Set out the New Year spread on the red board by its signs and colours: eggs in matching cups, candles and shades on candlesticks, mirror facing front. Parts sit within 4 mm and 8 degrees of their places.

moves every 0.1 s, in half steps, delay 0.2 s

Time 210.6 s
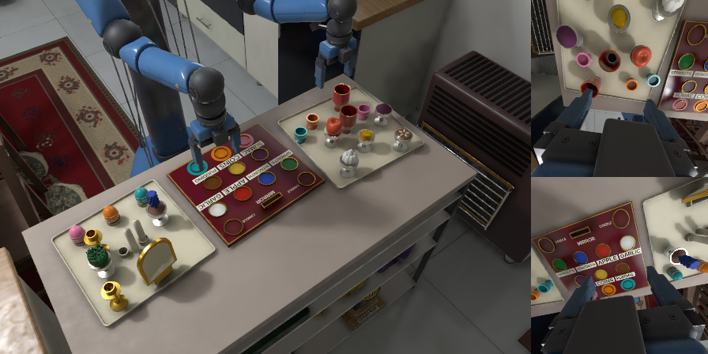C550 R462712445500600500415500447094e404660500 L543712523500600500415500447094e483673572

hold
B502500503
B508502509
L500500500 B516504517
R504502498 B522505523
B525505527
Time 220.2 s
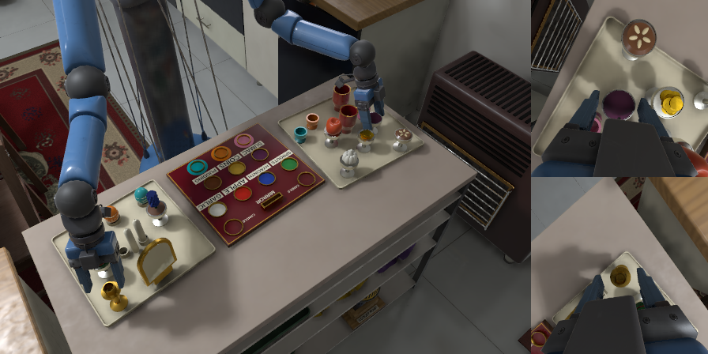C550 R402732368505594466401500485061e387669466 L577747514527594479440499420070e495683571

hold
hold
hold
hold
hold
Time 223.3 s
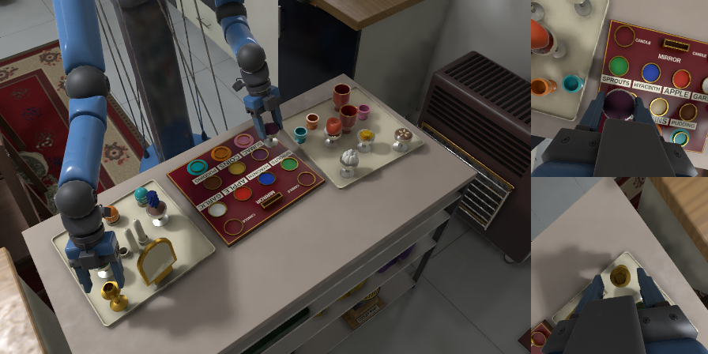C550 R402732368505594466401500485061e387669466 L494735489522594474423500437051e464692582

L488508498
hold
hold
hold
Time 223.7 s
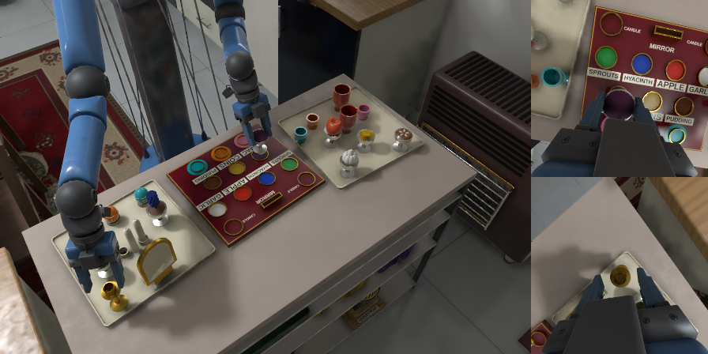C550 R402732368505594466401500485061e387669466 L487739488521594473422500438051e463692582

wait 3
R500500500500494500500 L500502498
R500500500500488500500 L500508496
R500500502498482500500 L500512498502500500500
R502502502498476500500 L500514500
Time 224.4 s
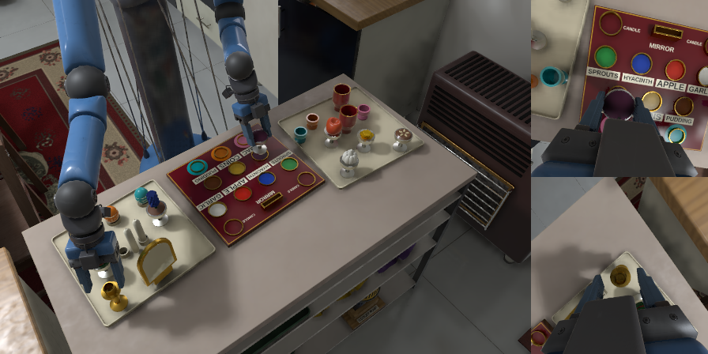C550 R402732368506594466401500483061e387669466 L487739487521594473422500438051e464692582

R502504502500472500500 L500514500
R502508502500474500500 L500512500
R502532502500484500500 L500510502
R500554500 L500508502
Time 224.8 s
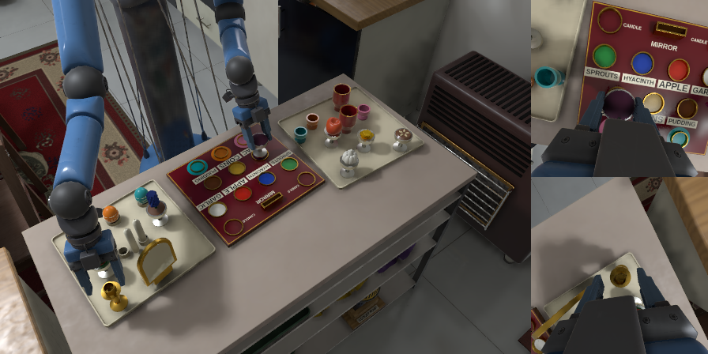C550 R403733368512594467406500466061e386669466 L488742487521594474422500438051e464692581

R500548500 L500506500
R500530500 L500506500
hold
R500502502
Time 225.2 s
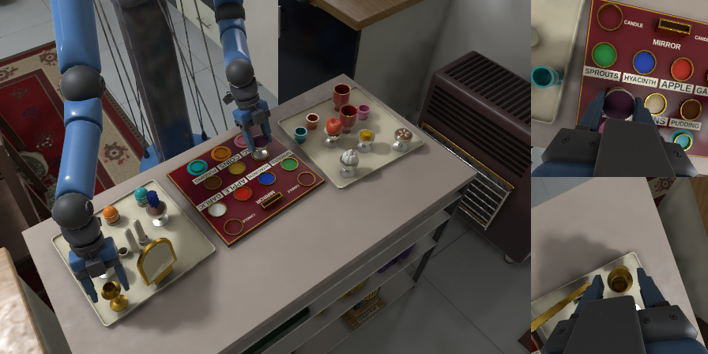C550 R403742368514594468409500460061e385667464 L488744487521594474422500438051e464692582

hold
R500500500500500500477 L500500500500500500519
hold
hold
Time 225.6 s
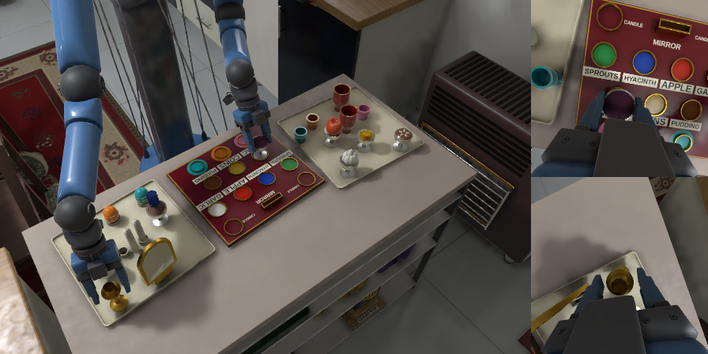C550 R403744368514594468408500460061e385667463 L488744487521594473422500438051e464692582

hold
hold
L500500500
hold
hold
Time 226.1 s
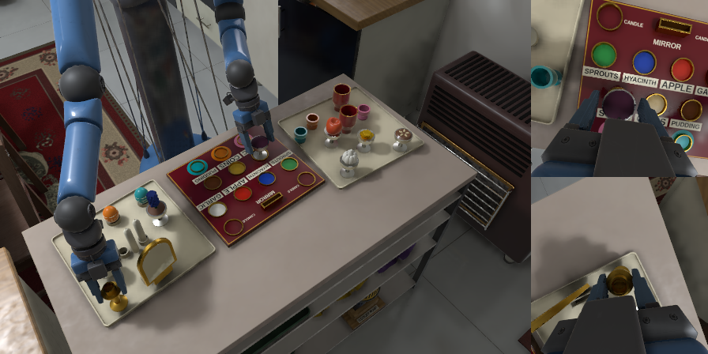C550 R403744368514594468408500460044e385667463 L488745487521594473422500438070e464692582

R500496500 L500498502
R500486500 L500490502
R500470500 L500480500
R504448504 L500464500
R510426510 L504454504500504500500
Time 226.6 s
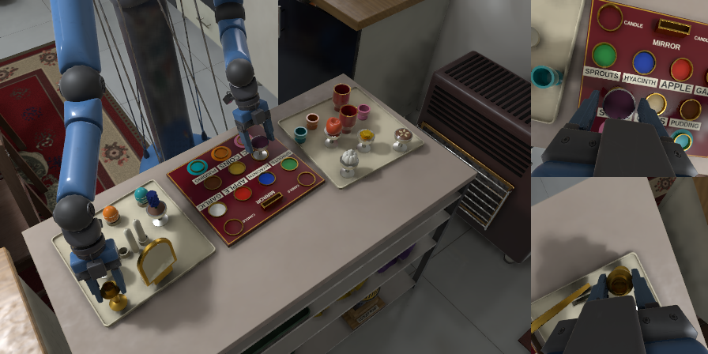C550 R403742368514594468408500460043e385667463 L488743487521594473422500438070e464692582

R518410514 L514456510502514502500
R526402521 L524462514504522502500
R532400523 L530476517504526500500
R533404527 L532492519504528500488
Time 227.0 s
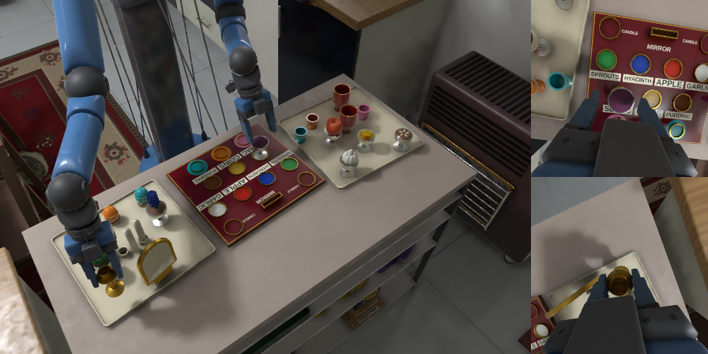C550 R405725370514594468408500460043e386671468 L490734488518594473417500444070e464692582

R547420537 L530500519502530502500
R563440549 L530500517502530502500
R577466558 L530502517502528500500
R585490564 L532506519502528500500
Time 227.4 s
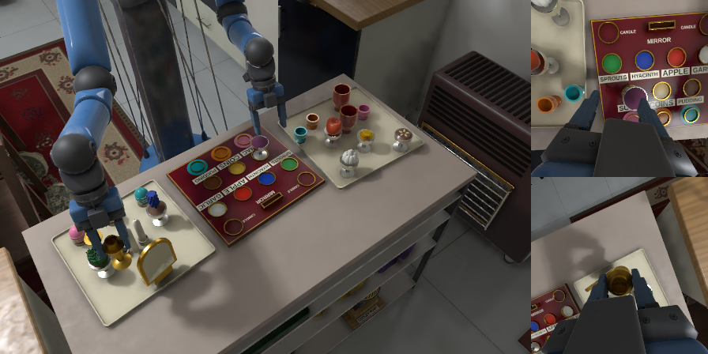C550 R415705378514594468408500460043e389673471 L496732492511595471407500464068e465692583

R587500566 L532512519500530500500
R585506564 L530514519500530500500
R579524560 L528516519500528500500
R575542555 L530516517500528502500
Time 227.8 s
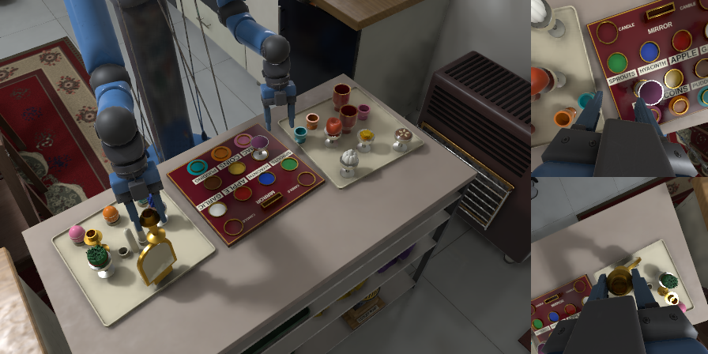C550 R433703392514594468408500460043e396677478 L503734496504595470401500486058e466692584

R569558553 L530518517498530502500
R567564551 L530518517498530500500
R565564549 L530518517496528498500
R563564549 L530518519496528500500
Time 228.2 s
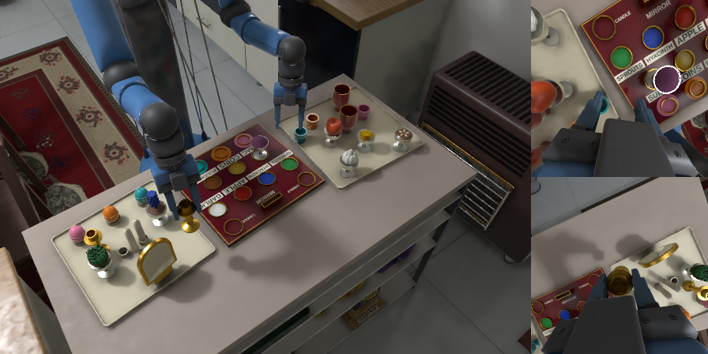C550 R449714404513594468408500460043e401680487 L510738500496595470400499509058e468692584

R563562549 L526518517498526500500
R559560547 L522516514498522500500
R545548537 L516512510498516500500
R532534525 L510508506498510500500
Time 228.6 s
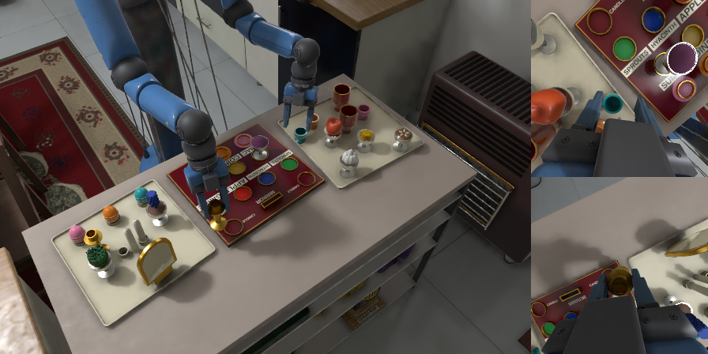C550 R464728415513594468408499460043e404683494 L516742504490594469404499529058e470692583

R520520514 L506504504498506500500
R508510508 L504502502
R504502504
hold
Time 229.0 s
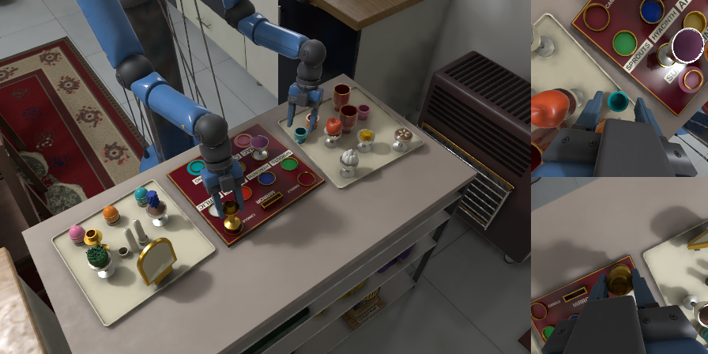C550 R470736420514594468408500460043e406683496 L518744505487594468407499536058e472691583

hold
L498500502500502500500
hold
L500500500
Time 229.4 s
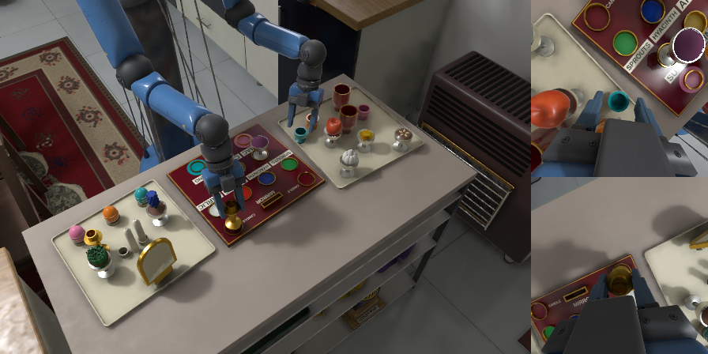C550 R470736420514594468408500460043e407683496 L518744505487594468407500536058e472691583

hold
hold
R498508500 L500508502500500498500
R498516502 L500518502
R498518502 L500526502
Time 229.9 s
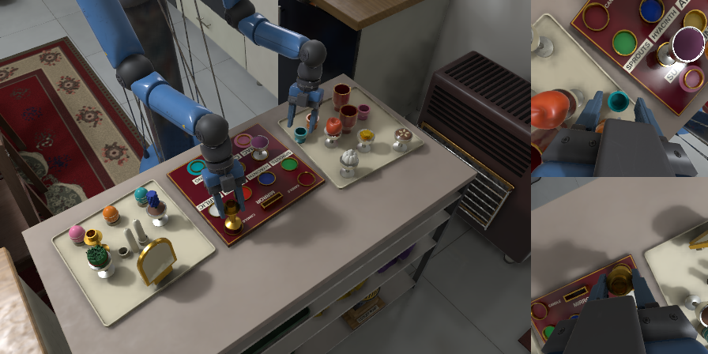C550 R470736420514594468408500460043e407683496 L518745505487594468407500537058e472691583

R500516500 L502528500500498500500
R500514500 L500524500
R500510500 L500516500
hold
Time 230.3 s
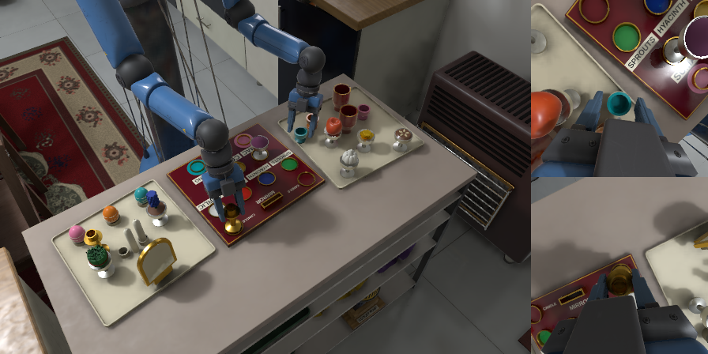C550 R470740420514594468408500460043e406683497 L518750505488594468407500536058e472691583

hold
R500500502500500500518 L500500502500500500477
hold
L498500500
hold
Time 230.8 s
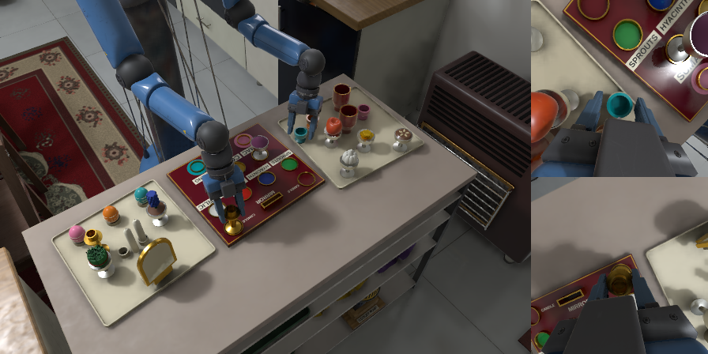C550 R470741420514594468408500460043e406683496 L519752505488594468407500536058e472691583

hold
hold
R498498500 L500496500
R498488500 L500486500
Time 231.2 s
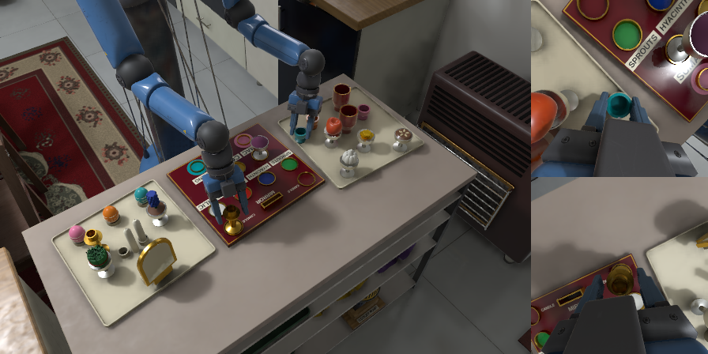C550 R470741421514594468408500460061e406683497 L518752505488594468407500536041e472691583

R498474498 L498472500
R492452496 L488454496500504500500
R480440494502498500509 L470440489500508500500
R452450483502496500500 L446436481500516500500
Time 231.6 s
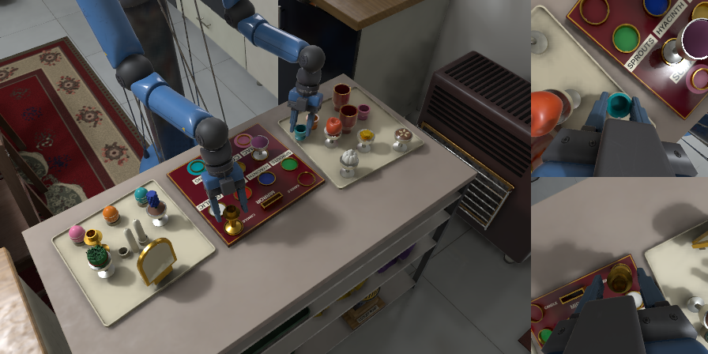C550 R470737420514594468408500460061e406683497 L518748505488594468407500536041e471691583

R423470470500494500500 L425438473500522500500
R407488466500492500500 L415442470500524500500
R403496464500492500500 L413446470500524500500
R405498464500490500500 L409464468500526502500
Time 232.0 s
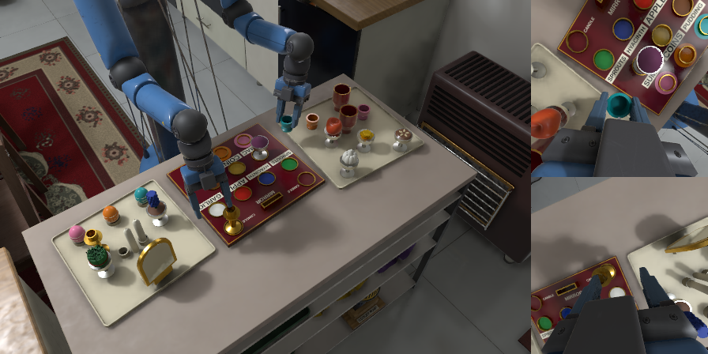C550 R457728416515594469410500456070e401684496 L505734500484594470412501548041e469692583

R407498464500490500500 L405484464500528502500
R407498466500492502500 L403498464500528502500
R405498466500492502500 L401506464500528502500
R405498464500492500500 L403520466500526500500
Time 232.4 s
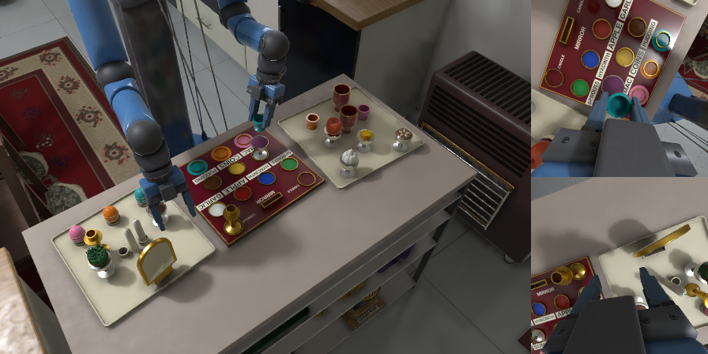C550 R436727407518594471414501450070e393686496 L484727493479594474424501565041e468691580

R405498464500492500500 L407534466500526500500
R405498464500492500500 L407540466500526502500
R407498466498492500500 L409540468500526502500
R411500466498492502500 L413538468498526500500
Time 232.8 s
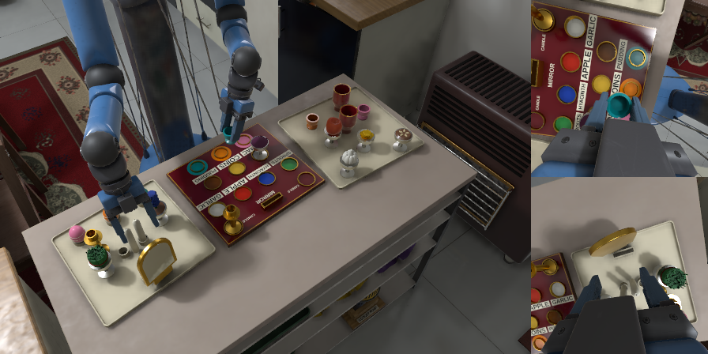C550 R414727399520594472417501444070e386686493 L462733485474594480439500579041e465691575

R417506468500492502500 L419536470498524500500
R436512477500494500500 L436530477500518502500
R456514485500496500500 L454524483500512502500
R476512492 L474516491500508500500
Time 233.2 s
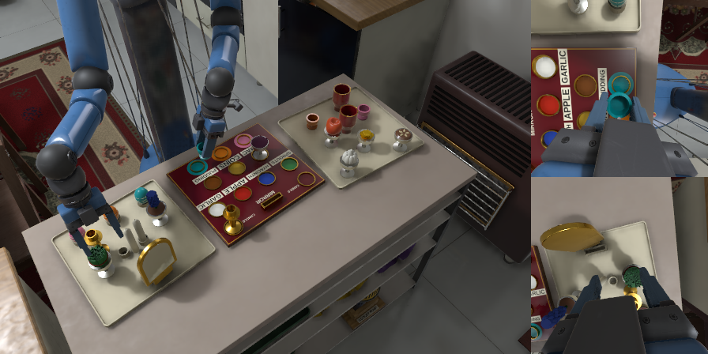C550 R395728392521594473421501439070e380684488 L444741478470594485455500589041e462689568

R490506496 L488508496
R496502500 L496504500
hold
hold
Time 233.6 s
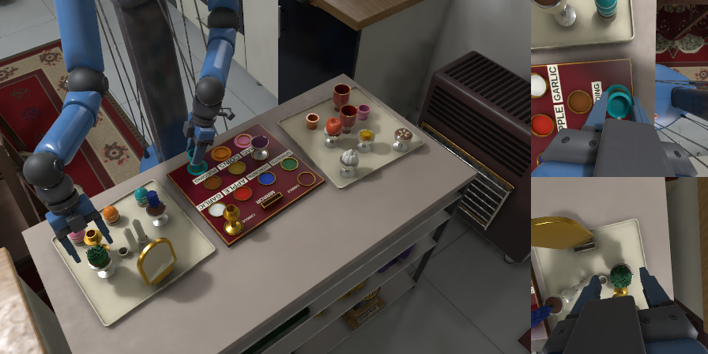C550 R390731390522594474422501438070e378683485 L438744476469594487460500591041e460688564

hold
hold
R500510498498498500500 L502506500498500500500
R500524498 L502510500498502502500
R500540500 L502514500
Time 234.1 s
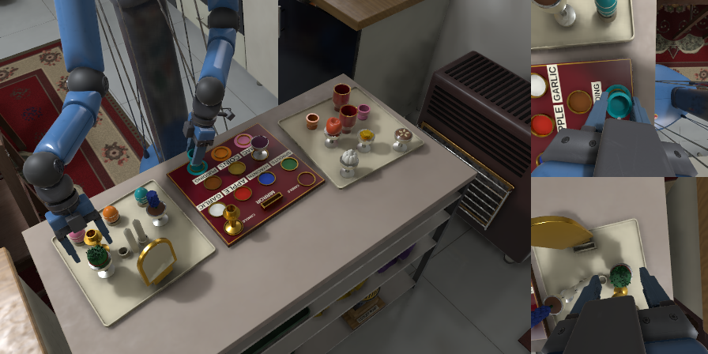C550 R390731390522594473422500438070e378683485 L438744476469594486459500591041e460688564

R500552500 L500514498
R500552500 L500512498
R500546500 L500510500
R500532500 L500508502
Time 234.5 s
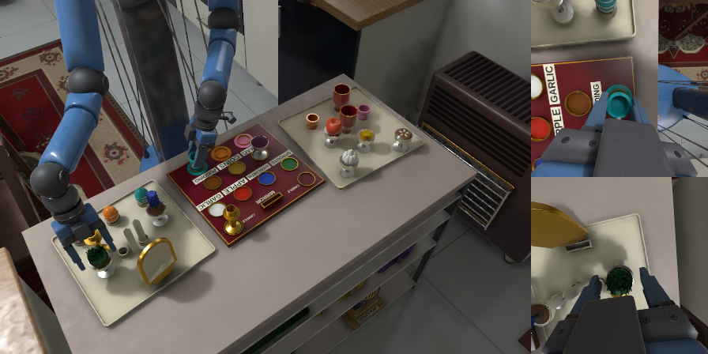C550 R390741390522594473422500437070e378683486 L439748476468594486460500592041e461688564

R500518502 L500508502
R500508502
hold
hold
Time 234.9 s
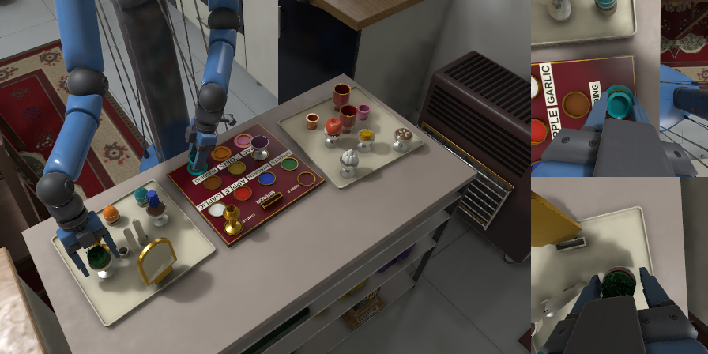C550 R390747390522594473422500437070e378683485 L439750476468594486460500592041e461688564

R500500500500500500477 L500500500500500500517
hold
R500498500
hold
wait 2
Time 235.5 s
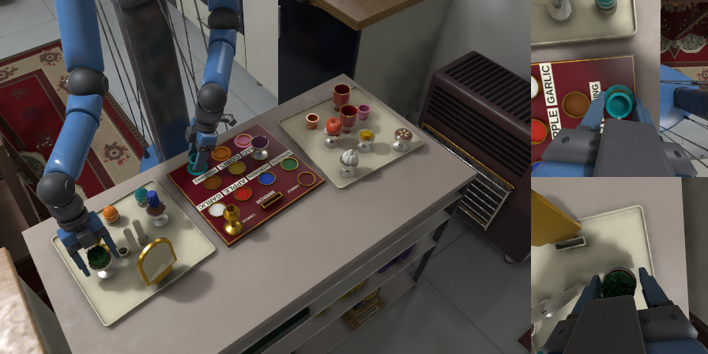C550 R390747390522594473422500437060e378683485 L439750476468594486460500592056e461688564

R500498500 L500498500
R500486500 L504488500500498500500
R502470500 L510476502500496498500
R506450506 L526464505500492498500
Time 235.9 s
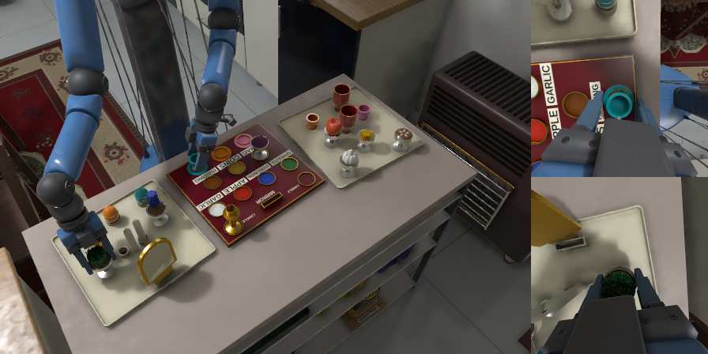C550 R390747390522594473422500437052e378683485 L439749476468594486460500592057e461688564

R512430510 L546456507502484496512
R524416518 L574462509502476494500
R535410527 L592472510502470494500
R547418533 L600476510502466494500
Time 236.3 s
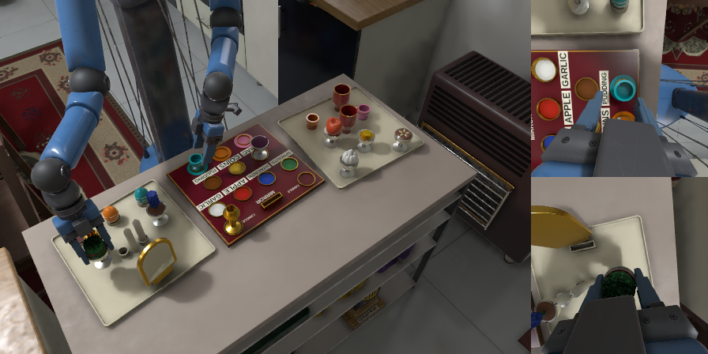C550 R392734391522594473422500437052e378684487 L447741477472595484451501587057e462688566

R559434541 L602476510502466492500
R571462551 L602476512500466492500
R581488558 L602478512500466494500
R587500562 L602480512498466494500
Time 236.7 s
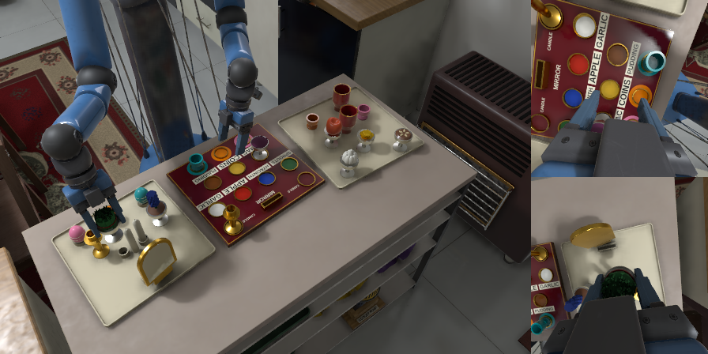C550 R404718400521594472422499437052e381685491 L469735480482596479431503572069e466689570

R587504562 L600484510498466494500
R585508562 L600492512498466496500
R583514560 L602498510496466496500
R583518560 L600502510494466496500
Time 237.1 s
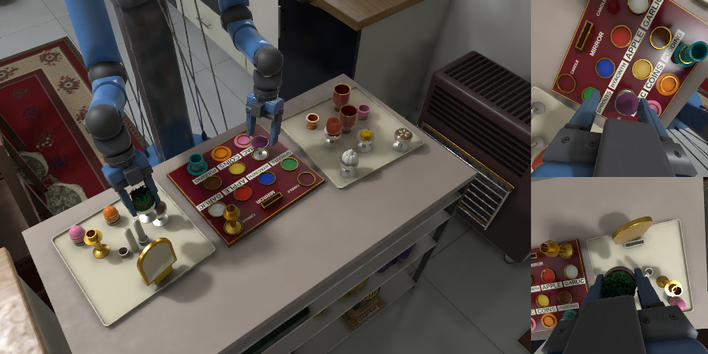C550 R423718414521594473422499437052e386688500 L492732482491596474414506551069e469690571

R585518560 L600502510494466496500
R583518560 L602502512494466496500
R583518560 L602502512492466496500
R583520562 L600502512492466498500
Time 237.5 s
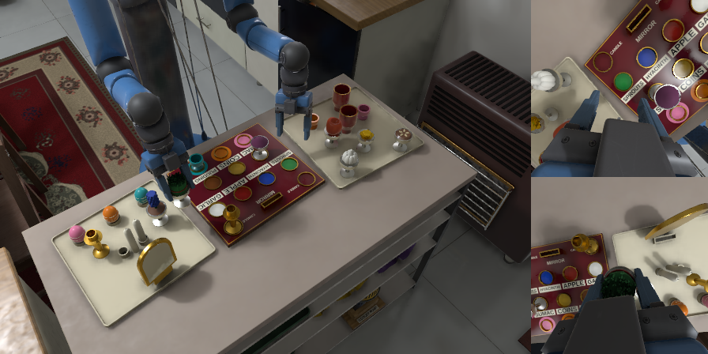C550 R441722427521594473422499437052e388690508 L515732485501595469404510527069e474689571

R585520562 L600502510490466498500
R585518560 L602500510490466498500
R583516560 L600500512490466498500
R583516560 L600500510488468498500
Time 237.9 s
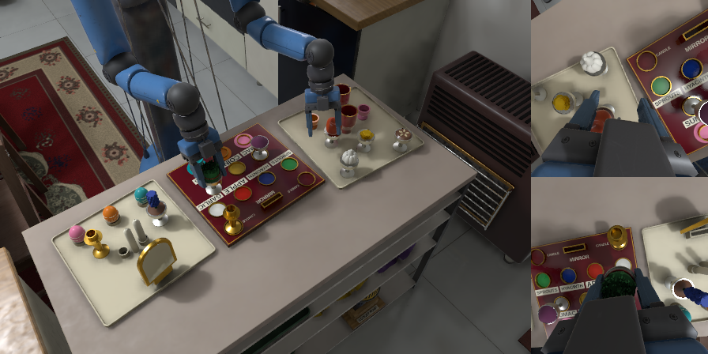C550 R460726441521594473422499437052e392690511 L537733488511593464401512500069e480688570

R583518560 L600502512486468500500
R583518560 L602500512486468500500
R583518560 L602500512486468500500
R583518560 L600500512486468500500
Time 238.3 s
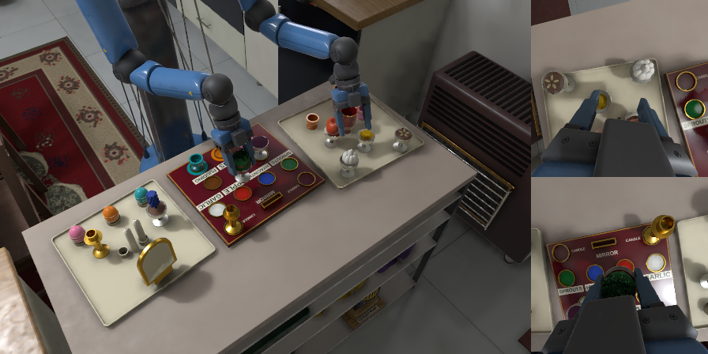C550 R476730453521594473422499437052e398689512 L557733490520590460403511477069e488685568

R583516560 L598502512484470502500
R581516558 L594502510484472502500
R573516553 L586504510486472502500
R557516543 L568510507488478500500
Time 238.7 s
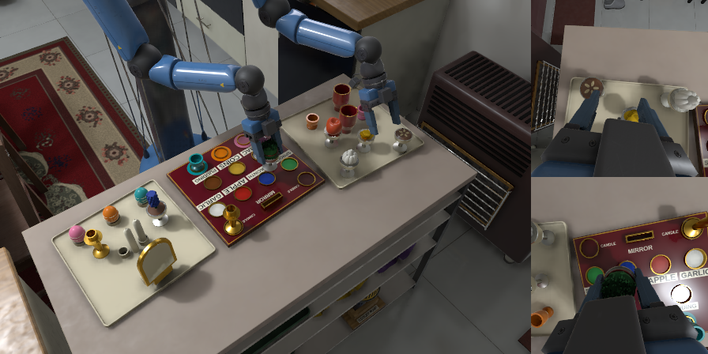C550 R497735468521594473422499437052e409686513 L583734493530585456413505451069e499680566

R539516531 L546514505490486500500
R522512516 L524510502
R510506506 L510506500498496500500
R504502502
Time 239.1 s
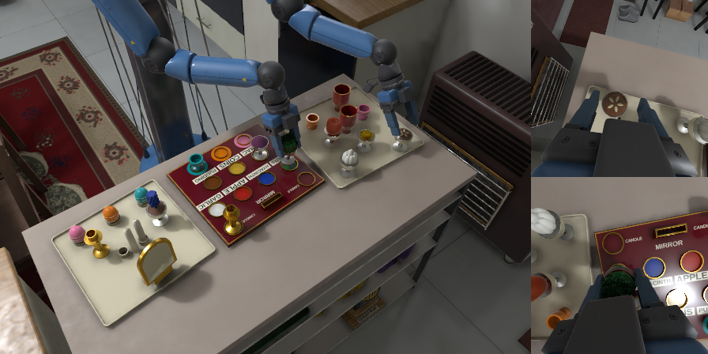C550 R509739476521594473422499437052e419682514 L596736495536581454421500439069e508674564

R500500502 L500500500
hold
hold
hold
R500508500 L498510502
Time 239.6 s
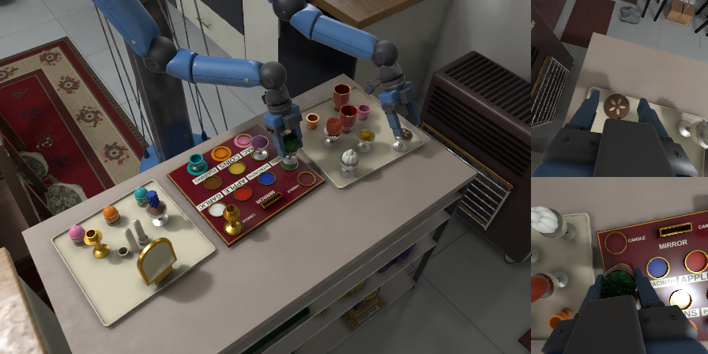C550 R510740477522594473422500437052e420681514 L597737495537581454422499438069e510673564

R498516500502500500500 L498522504
R498516500 L500534504
R500514500 L500538502
R500514500 L500532500502500498500
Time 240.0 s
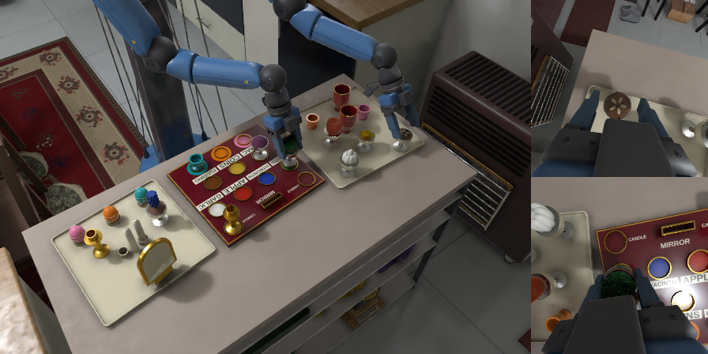C550 R510742477522594474422500437052e420681514 L597740495536581454422499438069e510673563

R500510500 L500520500
L498508500500500500500
hold
hold
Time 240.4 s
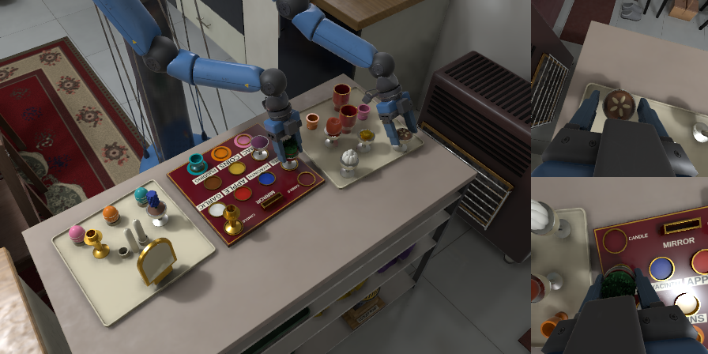C550 R510745477521594474422500437052e420681514 L597747495537581454422501438069e512671562

R500500500500500500518 L500500502500500500478
hold
L500500500
hold
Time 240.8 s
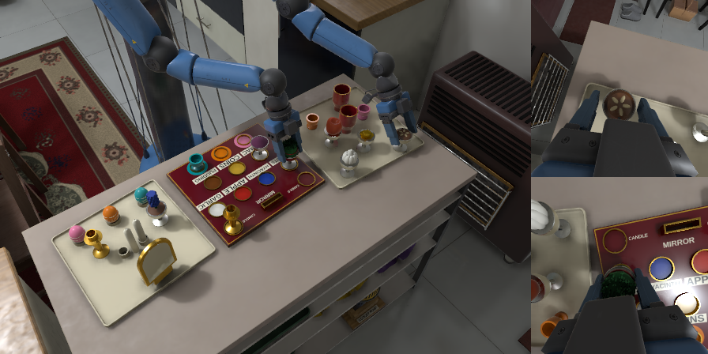C550 R510745477521594474422500437054e421681514 L597746495537581454422500438069e512671562

hold
hold
L500496500
R500488500 L500486500
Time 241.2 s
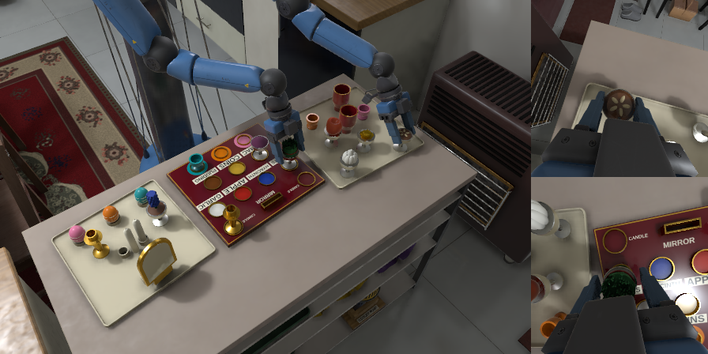C550 R510745477521594474422500437070e421681514 L597747495537581454422500438052e512671562

R498472500 L498474500
R496454500 L490454498
R490438496 L476434496500498500500
R472430485 L456424489500496500500
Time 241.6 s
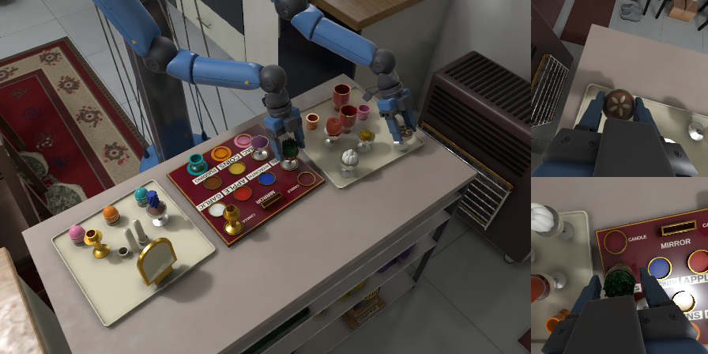C550 R510741477522594474422500437070e420681514 L597743495537581454422500438052e511672563

R453434473500502500491 L436428485500494500500
R433458461 L418446480500492500500
R419484454 L408468476500490500500
R411496450 L402480474498490500500
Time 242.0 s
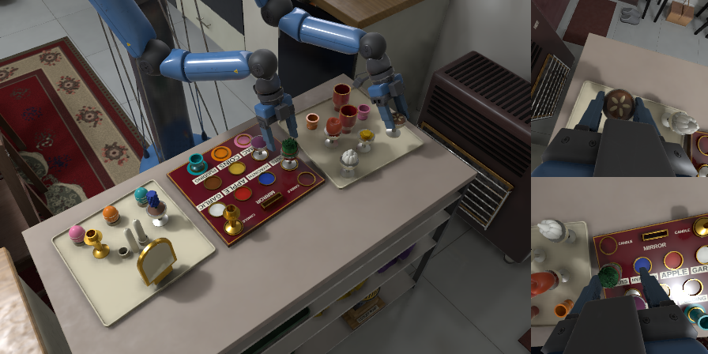C550 R502726472522594473422501438070e416683514 L586727493539581456424500435052e501679566

R411496450 L400484476498490500500
R413494450 L402486478500490500500
R413494450 L402486476500490500500
R413496450 L402486476500490500500
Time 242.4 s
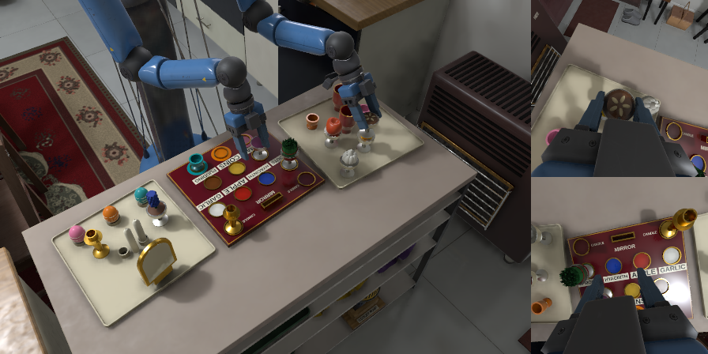C550 R483725461522594474422501438061e403688513 L564722487542581459430500429052e486686569

R413496450 L400486476500490500500
R413494452 L400486476500490502500
R413494452 L402484476500490502500
R413494450 L402488476500490500500
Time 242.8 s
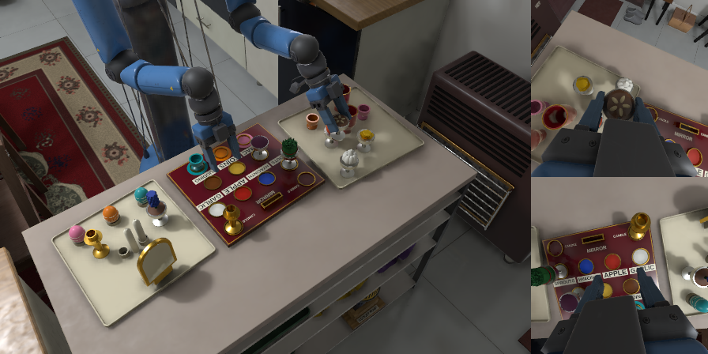C550 R463724450522594474422501438061e392691514 L542719482546581462436500423052e476689571

R413494450 L402492476500490500500
R413496450 L400498476500490500500
R413496450 L400500478500490500500
R413496450 L402500478500490502500
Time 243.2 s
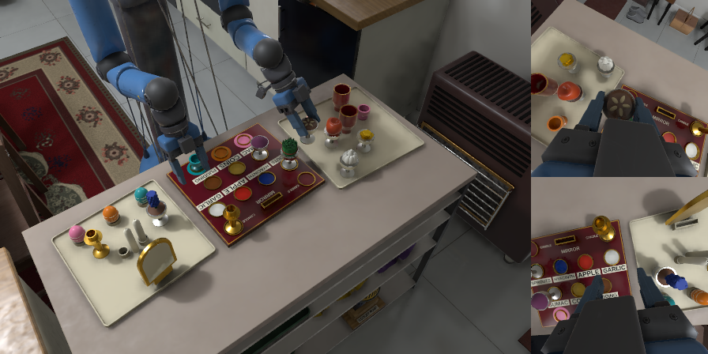C550 R444723439522594474422501438061e386692516 L520717476549581466443500418052e470689571

R413498452 L402502476500490502500
R413500452 L404516476500492500500
R413500450 L406530478500492500500
R413500450498500502500 L408536478500490502500
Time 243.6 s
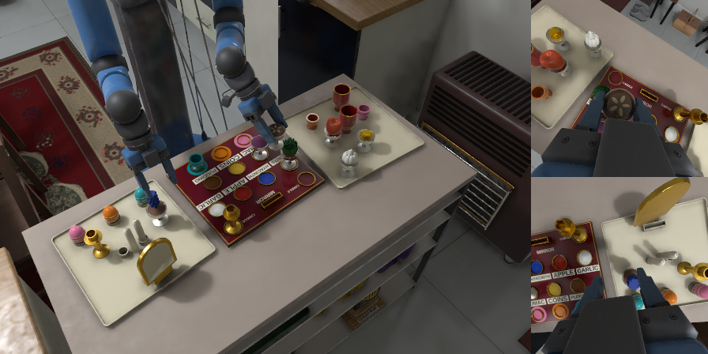C550 R424722428522594474422501438061e383692514 L498718471551580470449500414052e464689567

R413504450 L408542478500490502500
R415514450 L410544480500492500500
R417524452 L410542480500492500500
R421528456 L414540480500492502500
